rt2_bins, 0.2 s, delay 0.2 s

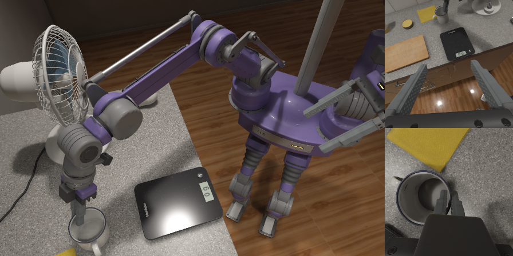R 669 -378 67, 36 -8 -93, -22 -98 0, 7. L 363 66 337, 42 -61 -68, -85 -53 -5, 80. Camera 803 18 797, -56 -29 -78, -46 89 -1

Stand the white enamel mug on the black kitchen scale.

0 112 140 142 128 128 132 255 128 128 128 128 128 128 0
